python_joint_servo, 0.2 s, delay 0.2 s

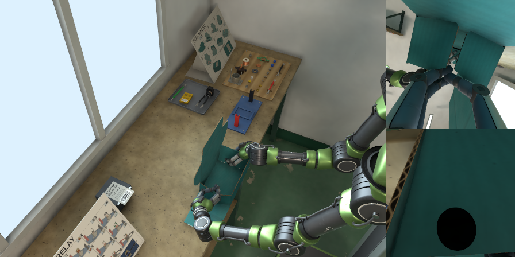R joints -18 4 80 -53 -69 -46, 606 -162 840, 63 3 -77, -4 100 1, 37, tips 0 -26 145, 12 28 146, -12 27 146. L joints 8 17 51 84 -54 167, 586 63 882, -2 -98 -20, 97 3 -22, 0, tips 0 -3 140, 12 -5 144, -12 -5 144. Torso joints 717. Base. Camera 249 864 2243, 32 -58 -75, -88 -48 0
right.servo_j([-0.310, 0.069, 1.393, -0.928, -1.199, -0.803])
right.gripper.move(0.037)
right.move_thumb(0.000, -0.026, 0.145)
right.move_index(0.012, 0.028, 0.146)
right.move_middle(-0.012, 0.027, 0.146)
left.servo_j([0.132, 0.290, 0.884, 1.473, -0.945, 2.908])
left.gripper.move(0.000)
left.move_thumb(0.000, -0.003, 0.140)
left.move_index(0.012, -0.005, 0.144)
left.move_middle(-0.012, -0.005, 0.144)
torso.move(0.717)
base.move(0.000, 0.000, 0.000)

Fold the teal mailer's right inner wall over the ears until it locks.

right.servo_j([-0.303, 0.038, 1.389, -0.985, -1.127, -0.705])
right.gripper.move(0.021)
right.move_thumb(0.000, -0.018, 0.143)
right.move_index(0.012, 0.019, 0.145)
right.move_middle(-0.012, 0.019, 0.145)
left.servo_j([0.131, 0.296, 0.861, 1.489, -0.944, 2.884])
left.move_thumb(0.000, -0.011, 0.134)
left.move_index(0.012, 0.007, 0.138)
left.move_middle(-0.012, 0.006, 0.139)
